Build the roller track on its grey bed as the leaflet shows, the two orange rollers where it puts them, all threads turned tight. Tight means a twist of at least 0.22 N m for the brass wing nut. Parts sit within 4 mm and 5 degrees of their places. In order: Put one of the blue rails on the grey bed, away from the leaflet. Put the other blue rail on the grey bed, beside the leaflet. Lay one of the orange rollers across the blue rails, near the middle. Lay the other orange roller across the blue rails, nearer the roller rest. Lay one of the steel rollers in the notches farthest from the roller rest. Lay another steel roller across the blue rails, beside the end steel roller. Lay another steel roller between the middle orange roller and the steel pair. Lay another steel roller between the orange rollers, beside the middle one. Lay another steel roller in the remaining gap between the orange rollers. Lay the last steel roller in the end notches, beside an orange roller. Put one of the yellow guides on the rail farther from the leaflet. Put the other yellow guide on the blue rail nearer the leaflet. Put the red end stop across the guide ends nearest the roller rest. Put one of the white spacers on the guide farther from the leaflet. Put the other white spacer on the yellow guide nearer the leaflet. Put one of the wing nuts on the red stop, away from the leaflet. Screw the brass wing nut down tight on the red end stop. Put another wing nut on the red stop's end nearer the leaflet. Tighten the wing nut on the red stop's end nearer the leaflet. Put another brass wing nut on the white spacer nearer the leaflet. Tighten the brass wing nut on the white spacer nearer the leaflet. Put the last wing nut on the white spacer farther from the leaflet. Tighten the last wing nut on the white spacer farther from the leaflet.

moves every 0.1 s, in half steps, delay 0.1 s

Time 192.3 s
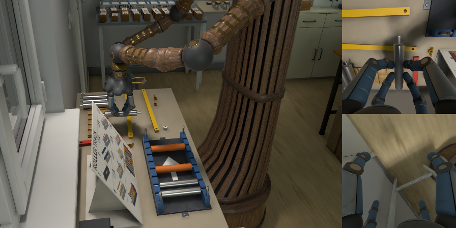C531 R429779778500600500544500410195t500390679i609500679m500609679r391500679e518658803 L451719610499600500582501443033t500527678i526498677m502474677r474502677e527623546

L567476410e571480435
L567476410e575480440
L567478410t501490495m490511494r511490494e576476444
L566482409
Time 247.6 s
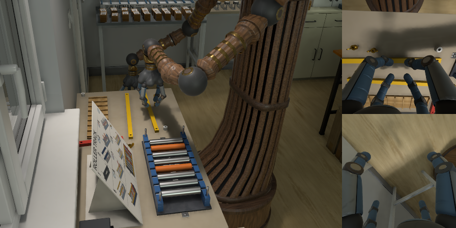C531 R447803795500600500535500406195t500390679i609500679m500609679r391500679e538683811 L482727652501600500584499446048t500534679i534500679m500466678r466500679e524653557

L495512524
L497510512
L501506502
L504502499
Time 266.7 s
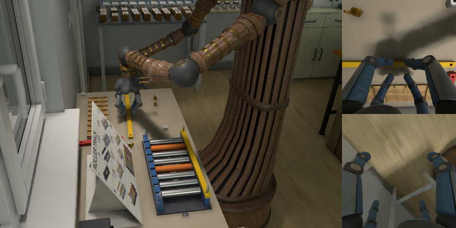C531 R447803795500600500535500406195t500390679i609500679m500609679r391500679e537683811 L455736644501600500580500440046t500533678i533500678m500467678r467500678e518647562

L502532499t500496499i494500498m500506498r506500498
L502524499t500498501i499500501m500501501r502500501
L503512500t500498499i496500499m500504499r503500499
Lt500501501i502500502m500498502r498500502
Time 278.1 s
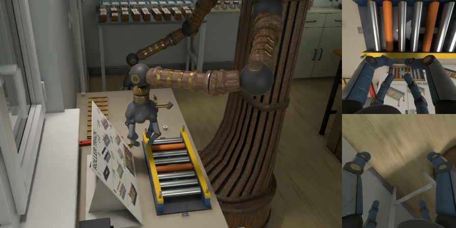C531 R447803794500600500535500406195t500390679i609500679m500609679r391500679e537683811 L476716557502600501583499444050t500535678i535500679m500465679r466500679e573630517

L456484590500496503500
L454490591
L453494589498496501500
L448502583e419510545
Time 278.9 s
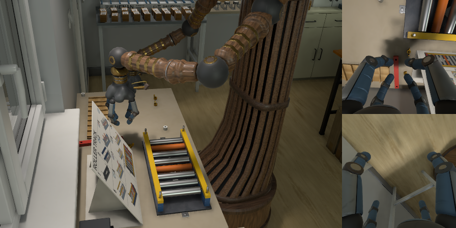C531 R447803795500600500535500406195t500390679i609500679m500609679r391500679e537683811 L451717591501600500586499448050t500535678i535500679m500465679r465500679e539632534

L422542487e448514547
L437538480e459508539
L453532481
L469526486
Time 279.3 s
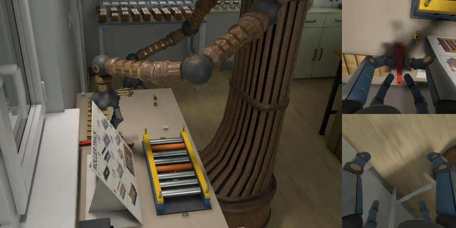C531 R447803795500600500535500406195t500390679i609500679m500609679r391500679e538683811 L435725590501600500586499449050t500535678i535500679m500465679r465500679e527635544

L480524490
L491514492
L499506496
hold
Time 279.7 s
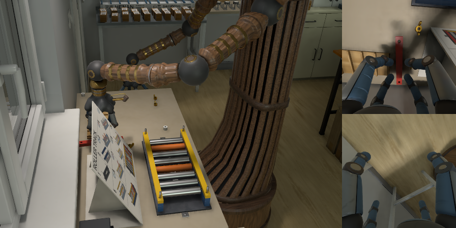C531 R447803795500600500535500406195t500390679i609500679m500609679r391500679e538683811 L431730588500600500586500449050t500535678i535500679m500465679r465500679e525638548

hold
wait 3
L503500498
hold
hold
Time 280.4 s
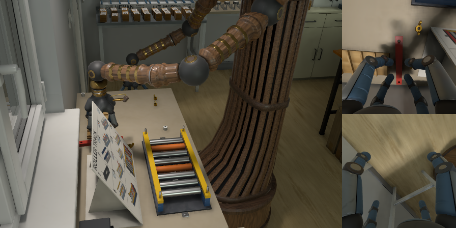C531 R447803795500600500535500406195t500390679i609500679m500609679r391500679e538683811 L431730588500600500586500449050t500535678i535500679m500465679r465500679e525638548

hold
L499512498i498500499m500502499r502500499
L495524496t500496499i493500498m500507498r507500498
L492532496t500499500i499500500m500502500r502500500
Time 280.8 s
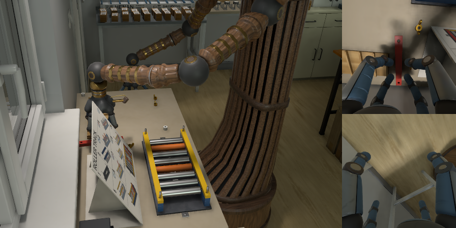C531 R447803795500600500535500406195t500390679i609500679m500609679r391500679e538683811 L430733588500600500586500449047t500534678i532500678m500467678r467500678e524639549

L494530495t500496499i494500498m500506498r506500498
L495528494t500501501i503500501m500497501r497500501
L497528492
L501526492
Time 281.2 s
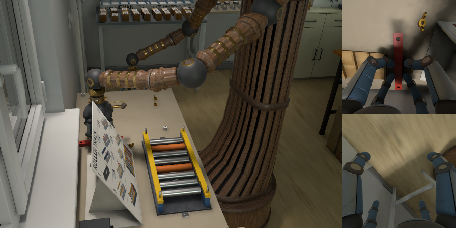C531 R447803795500600500535500406195t500390679i609500679m500609679r391500679e538683811 L428739587500600500586500449044t500532678i531500678m500469678r469500678e523642551

L504520492e498506507
L504510492i501500501e496500505
L503502498e496500505
hold
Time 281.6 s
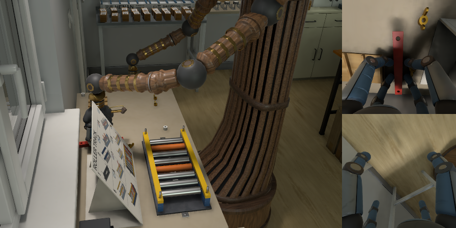C531 R447803795500600500535500406195t500390679i609500679m500609679r391500679e537683811 L428743586500600500586500449047t500534679i534500679m500467678r467500678e523643552

hold
Lt500497500i497500500m500502500r502500500
Lt500495500i495500500m500504501r504500501
Lt500495500i495500500r504500500
Lt500495500i494500500m500505500r505500500
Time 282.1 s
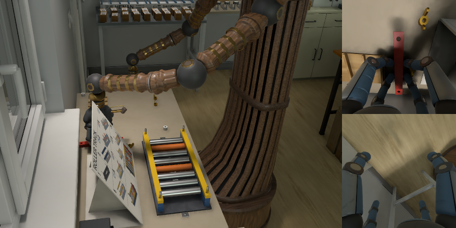C531 R447803795500600500535500406195t500390679i609500679m500609679r391500679e537683811 L428743586500600500586500449042t500530679i531500679m500469679r469500679e523643552

Lt500499500i499500500m500506500r506500500
Lt500499499i498500499m500502499r501500499
Lt500495498i492500497m500506497r506500497
Lt500491496i486500494m499511494r510499494
Lt500489495i484501492m499515493r514499493
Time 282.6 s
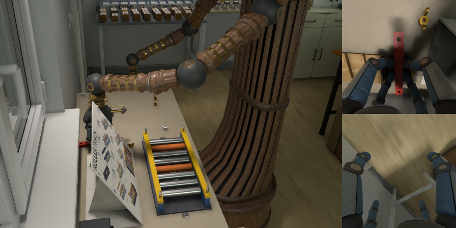C531 R447803795500600500535500406195t500390679i609500679m500609679r391500679e537683811 L428743586500600500586500449036t500528679i528499679m500472679r472500679e524643552

L502498499
Li486503493m499513494
hold
Li487504494m498511495
hold
L504494499
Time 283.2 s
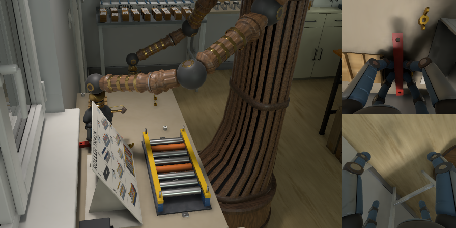C531 R447803795500600500535500406195t500390679i609500679m500609679r391500679e537683811 L428743586500600500586500449032t500526678i526498678m501474678r473501678e523643552

L514480502i486505494r512496495
L526464505
L549450511i486506494m497511495
L567442514e536476452
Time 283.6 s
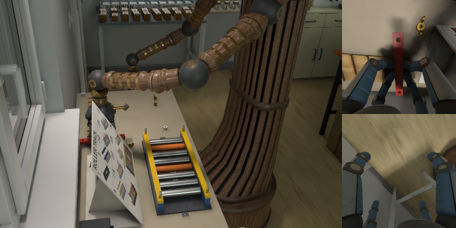C531 R447803795500600500535500406195t500390679i609500679m500609679r391500679e537683811 L432738587500600500586500449032t500526678i527499679m502474678r474501678e526642549

L579438517
L585438518i486507493m496511495
L586442517
L588446513500502497500e545480460
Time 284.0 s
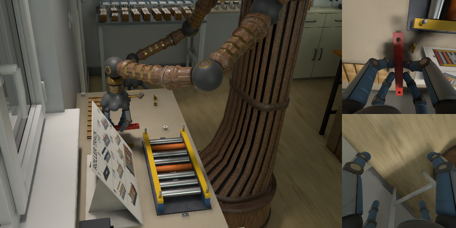C531 R447803795500600500535500406195t500390679i609500679m500609679r391500679e538683811 L451723591499600499586501449032t500526678i527499679m501474678r474501678e539637536

L591454503500504497500e551478458
L596464494500504497500e559488459
L601478490503504498500i486508493m495511495r511495495e568494460
L603488489503504498500e572496462
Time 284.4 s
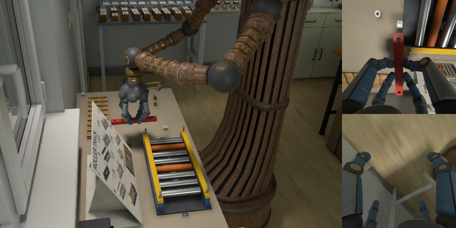C531 R447803795500600500535500406195t500390679i609500679m500609679r391500679e537683811 L469716592499600499585501447032t500526678i527499679m501474678r474501678e548634528

L604494488500504497500e571500468
L601498490500504497500e569498472
L585500493500504497500
L567502492
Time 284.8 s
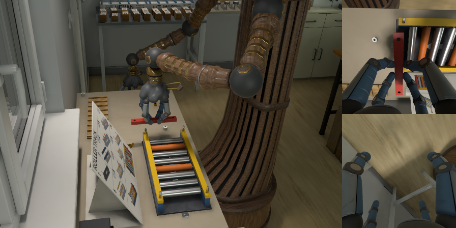C531 R447803795500600500535500406195t500390679i609500679m500609679r391500679e537683811 L492715590499600500583501444033t500526678i527499679m501474678r474501678e569633519

L549508495500502497500m494511495
L533510497
L519510498
L507506500
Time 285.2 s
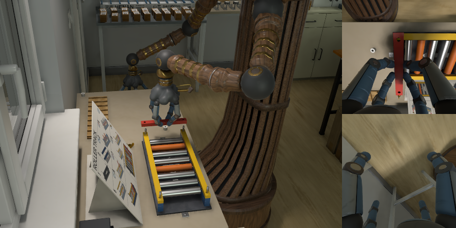C531 R447803795500600500535500406195t500390679i609500679m500609679r391500679e537683811 L499716589500600500582500443033t500526678i527499679m501474678r474501678e574634518

L502502499
L502502499
L502500499m493511495r511494495
hold
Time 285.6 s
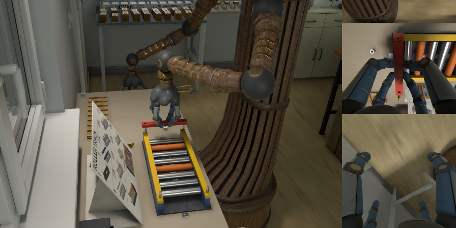C531 R447803795500600500535500406195t500390679i609500679m500609679r391500679e537683811 L499717589500600500582500443033t500526678i527499679m501474678r474501678e575634518

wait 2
L503500500
L503504500
L503508500
L503510500500502500500
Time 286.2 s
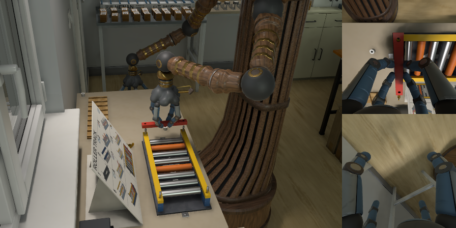C531 R447803795500600500535500406195t500390679i609500679m500609679r391500679e537683811 L499718589500600500582500443033t500526678i527499679m501474678r474501678e575635518

L504510499t501491495i486509492m492511494r512493494
L504508499
L503508500
L501508502
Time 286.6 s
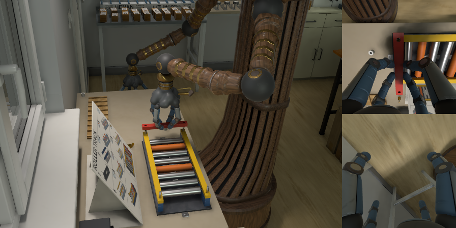C531 R447803795500600500535500406195t500390679i609500679m500609679r391500679e537683811 L500720589500600500582500443033t500526678i526499678m501474678r474501678e575636518

L502510499
L502510499
L502508499
L503504500500498500500
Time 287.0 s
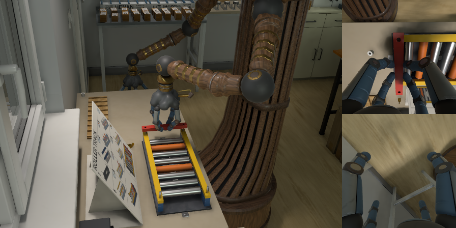C531 R447803795500600500535500406195t500390679i609500679m500609679r391500679e537683811 L499723589500600500582500443033t500526678i527499678m501474678r474501678e575637519

hold
L504500499500500500500
L503502498500504500500
L502502499
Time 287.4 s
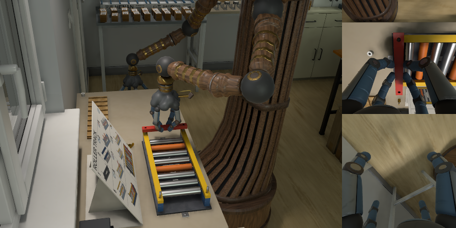C531 R447803795500600500535500406195t500390679i609500679m500609679r391500679e537683811 L500724589500600500582500442033t500526678i527499678m501474678r474501678e575638519

L500502500500502500500
L502502499500500500500
L503502500500498500500
L504502499500496500500
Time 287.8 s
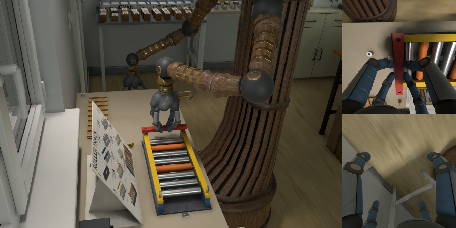C531 R447803795500600500535500406195t500390679i609500679m500609679r391500679e537683811 L500724589501600500581499442033t500526678i526499678m501474678r474501678e575638519

L504502499
L502502499
L502502499500502500500
L502504499t501491496i486509493m492510495r512492494
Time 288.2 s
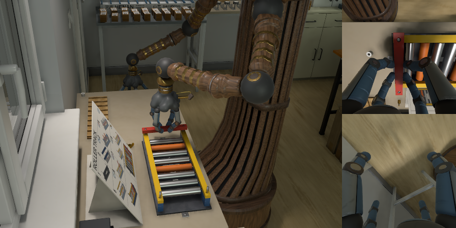C531 R447803795500600500535500406195t500390679i609500679m500609679r391500679e537683811 L500725589501600500582499443033t500526678i526499678m501474678r474501678e575638519

L502506499
L502508499
L502508499
L502508499
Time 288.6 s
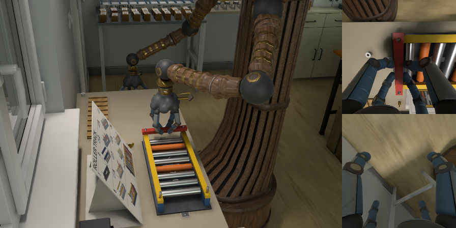C531 R447803795500600500535500406195t500390679i609500679m500609679r391500679e537683811 L500727589501600500582499442033t500526678i526499678m501474678r474500678e575639520

L502506499
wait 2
Lt501493497i490504496m496508497r509496496
Lt500498499i496502499m498503499r503498499
L503498500t500501500i501500500m500499500r499500500
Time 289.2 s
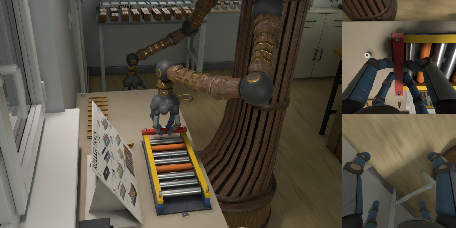C531 R447803795500600500535500406195t500390679i609500679m500609679r391500679e537683811 L499727589501600500582499442034t500527678i527499679m502473678r473501678e575640520

Lt500501500m499499500
Lt500502500i502501500m499498500r498499500
Lt500502500i502501500m499497500r497499500
Lt500506500i506501500m499494500r493499500
Lt500509500i510502499m499491500r490499500
Lt500507500i507501500r493499501
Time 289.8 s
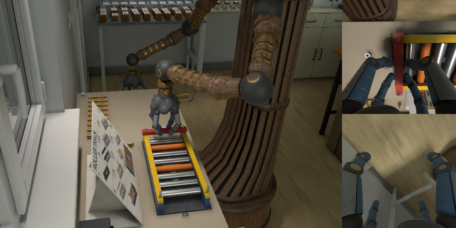C531 R447803795500600500535500406195t500390679i609500679m500609679r391500679e537683811 L500727589501600500582499442044t500532678i532499679m501469678r468501678e575640520

Lm499495501
hold
L502498499
L502496499
hold
